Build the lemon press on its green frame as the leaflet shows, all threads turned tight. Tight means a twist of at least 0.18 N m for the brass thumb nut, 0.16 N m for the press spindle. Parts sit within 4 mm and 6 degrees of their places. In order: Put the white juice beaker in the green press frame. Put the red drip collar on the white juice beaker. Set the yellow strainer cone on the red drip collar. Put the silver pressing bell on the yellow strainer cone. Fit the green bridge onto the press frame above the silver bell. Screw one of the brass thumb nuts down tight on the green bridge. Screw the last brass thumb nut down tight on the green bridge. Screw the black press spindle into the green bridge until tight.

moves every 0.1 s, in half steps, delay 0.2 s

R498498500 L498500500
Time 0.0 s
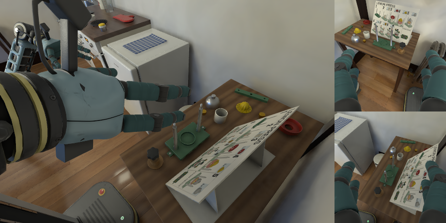C547 R485540295539553575589499454112t519434631i519566631m481566631r481434631e456579221 L403572387582538458455497411112t519566631i519434631m481434631r481566631e312600374

hold
R500496504502500498500
R504492510506498494500
R509488520510496490500
R517482531517494487500e494506500
R523474541521494481500e494508498
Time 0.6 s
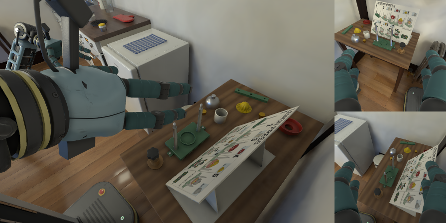C547 R486540297540551576589499455112t519434631i519566631m481566631r481434631e456579221 L403572387582538458455496411112t519566631i519434631m481434631r481566631e312600374

R528468547527494475500e490510498
R530462551531494469500e488512500
R534458555535494463500e486516499
R534454555538494455500e484518501
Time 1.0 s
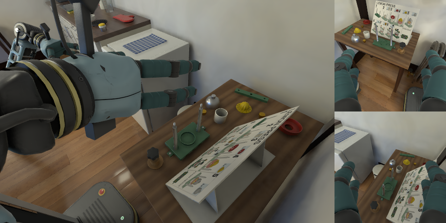C547 R490535304542538583590494457112t519434631i519566631m481566631r481434631e456580221 L403572387582538458455496411112t519566631i519434631m481434631r481566631e312600374

R532448553542496450500e482520501
R528446549544498442500e480522501 L498498498
R520446543546500436500e476522501
R509446532547502430500e474524501
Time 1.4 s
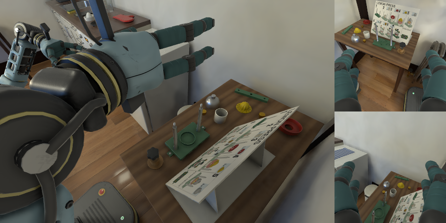C547 R496527313544510589589481458112t519434631i519566631m481566631r481434631e454582221 L403572387582538458455496411112t519566631i519434631m481434631r481566631e312600374

R493450524549504426500e472522499
R476454513551508420500e472522499
R456462510544516400500
R437468524517534365500
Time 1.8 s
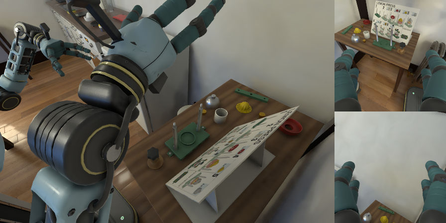C547 R498518319541470586577461449112t519434631i519566631m481566631r481434631e450585221 L403572387582538458455496411112t519566631i519434631m481434631r481566631e312600374

R422482547486556331500
R411498571469574307500
R403522584464578295500e560452510
R399552590466574285500
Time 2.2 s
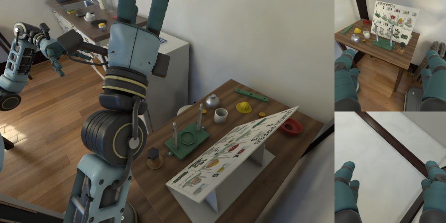C547 R489512324521440577519425436112t519434631i519566631m481566631r481434631e450586221 L403572387582538458455496411112t519566631i519434631m481434631r481566631e312600374

R403584590468566281500
R411616583472552277500e552434506
R413640567476532277500e546436506
R408656545480508281500e540444507
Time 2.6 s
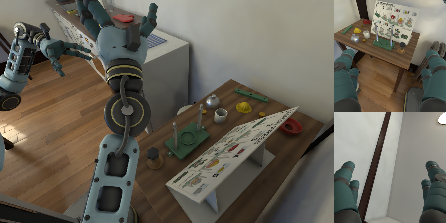C547 R472521339486452587415461465112t519434631i519566631m481566631r481434631e459578223 L403572387582538458456496411112t519566631i519434631m481434631r481566631e312600374

R407668521482484289500e534452507
R422674497479468301500e528458509
R453676478477458313500e524462509
R493668466472456327500e520468509
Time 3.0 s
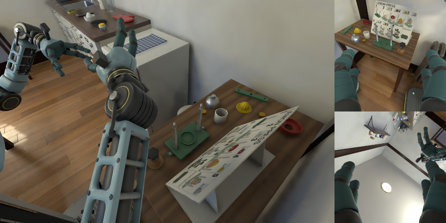C547 R456548346458500591432566469112t519434631i519566631m481566631r481434631e465570224 L403572387582538458455496411112t519566631i519434631m481434631r481566631e312600374

R530652455468456341500e518468507
R560630450465458355500e516472509
R578606447463462371500e514474507
R588580445462466385500e512478506
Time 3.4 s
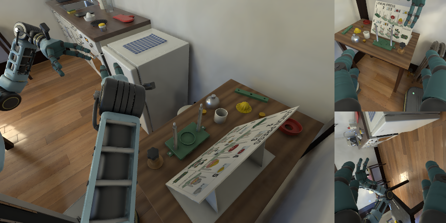C547 R455576341464554576523584451112t519434631i519566631m481566631r481434631e468565225 L403572387582538458455496411112t519566631i519434631m481434631r481566631e312600374

R590556447464472399500e510478502
R586534451465478413500e510482504
R578518457469484427500e508486504
R565508464474488441500e506490504
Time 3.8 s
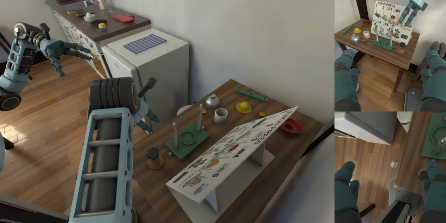C547 R470591332497582557575540447112t519434631i519566631m481566631r481434631e470561225 L403572387582538458455496411112t519566631i519434631m481434631r481566631e312600374

R549502472480492455500e504494504
R533500479485494469500e502498502
hold
R506498494
